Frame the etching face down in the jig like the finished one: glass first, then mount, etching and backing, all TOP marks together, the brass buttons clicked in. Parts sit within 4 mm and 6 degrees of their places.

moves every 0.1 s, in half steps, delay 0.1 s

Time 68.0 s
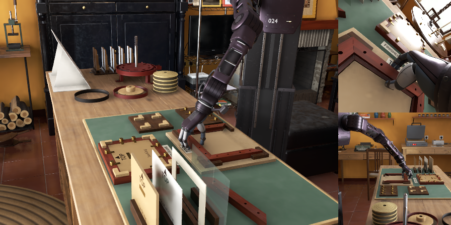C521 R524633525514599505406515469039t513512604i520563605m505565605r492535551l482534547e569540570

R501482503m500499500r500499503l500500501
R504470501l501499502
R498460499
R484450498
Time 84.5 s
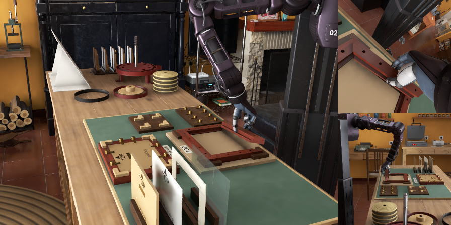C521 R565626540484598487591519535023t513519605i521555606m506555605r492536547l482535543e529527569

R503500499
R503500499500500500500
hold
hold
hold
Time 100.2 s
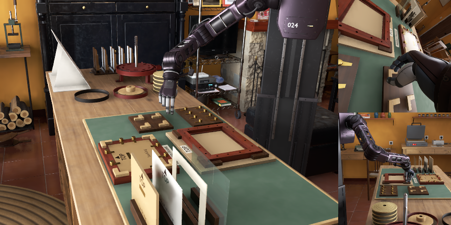C521 R502623581501600506468506405023t513522604i520557606m505557605r492534556l482533550e543563654

R444500480497580503500
R444502480496578505500
R444506480496574505500
R447514481498566506500
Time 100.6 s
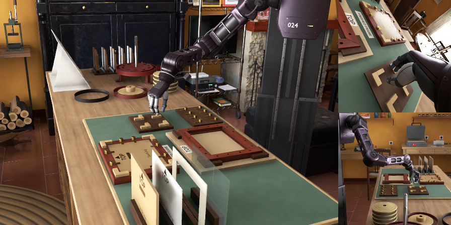C521 R489624577502600501420502440023t513522604i520557606m505557605r492534556l482533550e549575643

R453524483499554504500
R467530486499538502500
R483534489
R495528496501506503500
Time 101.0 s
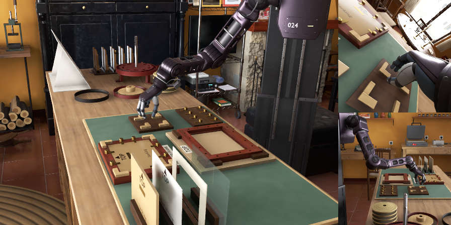C521 R482628575501600500407501464023t513522604i520557606m505557605r492534556l482533550e551581631

R501518498
hold
hold
hold
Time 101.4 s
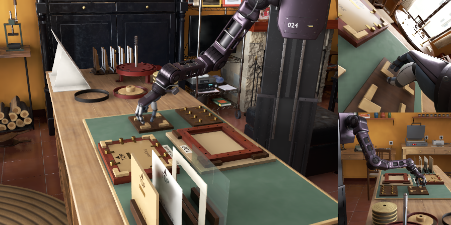C521 R481632574500600500406500465023t513522604i520557606m505557605r492534556l482533550e551582630

R501502503
R501506504
R501510503
R502512501
R501512498
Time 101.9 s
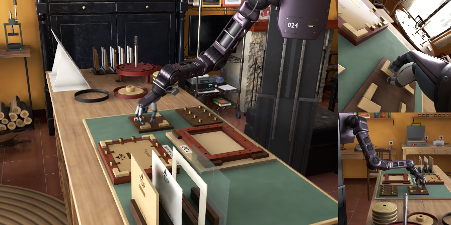C521 R481633575500600500406500465023t513522604i520557606m505557605r492534556l482533550e551582630

R501512498
hold
hold
hold
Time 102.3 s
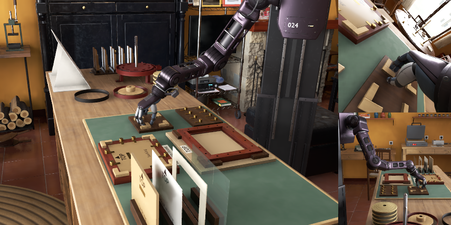C521 R481635575500600500406500465023t513521604i520557606m505557605r492534556l482533550e551582629

Rt500505500i500494500m500495500
hold
R503506499i500494500m500495500
Rt500504500i500492499m500495500
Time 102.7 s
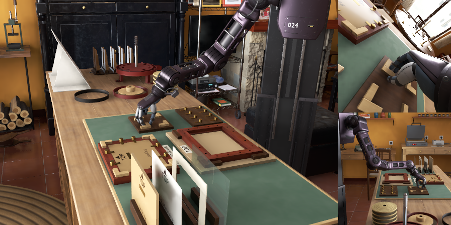C521 R480634575499600500406499465016t513525604i520554606m505552605r492534556l482533550e551582629

R506506500501500498500t500499500i500492499m500495500
Ri499491499m500495500
Ri499491499m500500499
Ri499490499
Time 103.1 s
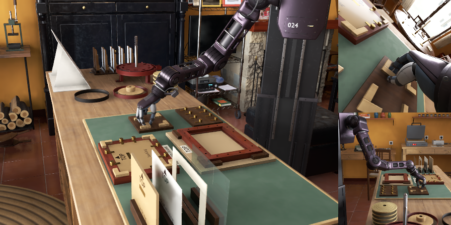C521 R480634575499600499406499465013t513524605i521551607m505549606r492534556l482533550e551582629

Rt500506499i499494498m500497499r500500499l500500499
Rt501510498i498493497m500494499r500500498l500500498
Rt501513497i497491496m500492498r500500497l501500498
Rl501500498
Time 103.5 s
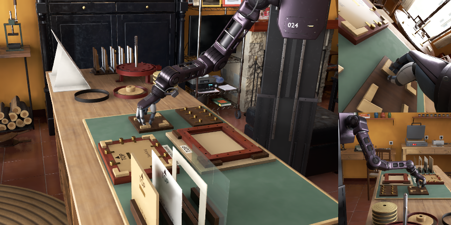C521 R480634575499600499406499465010t513526604i520549606m506548606r492534554l482533549e551582629

Rt501512497m499493497r500500498l501500498
Rt501512496m499493497r500500498l500500498
Ri499491497r500500498l500500498
hold
Rr500500498l500500498
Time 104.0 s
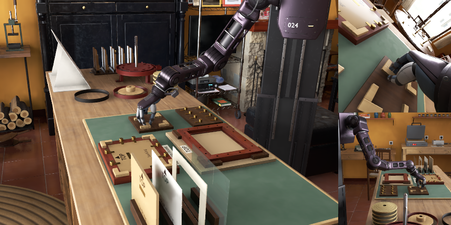C521 R480634575499600499406499465010t513526604i521549606m505548606r492534551l482533546e551582629

hold
hold
R504502499i498492497m500492496r500501498l500501499
R504498499
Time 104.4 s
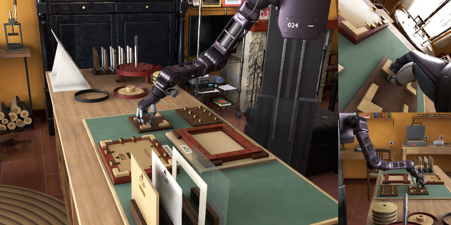C521 R480634575499600500406499465009t513526604i521548606m506548606r492534549l482533544e551582629

R504488499
R507476498
R513456498500496500500t500513496r499501499l500501499
R529446496500490500500
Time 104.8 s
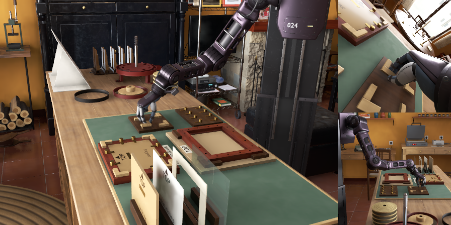C521 R482629575500600500407500464009t512526604i521547606m506547605r492535548l482535543e551581631

R565452491500468500500
R598468486500446500500
R619484483500428500500
R621494484499420497500
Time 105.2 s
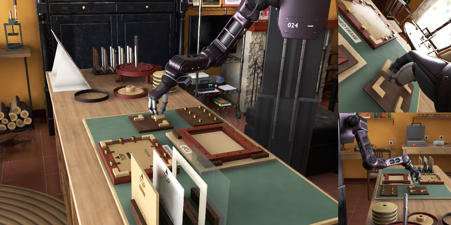C521 R498623572499600500422499437009t512526604i521547606m506547605r491535547l482535543e554578643

R617500482499416497500
R612502483499416497500
R610502482499416497500t502513496i499494498m498492496r500501499
R612502483499418497500
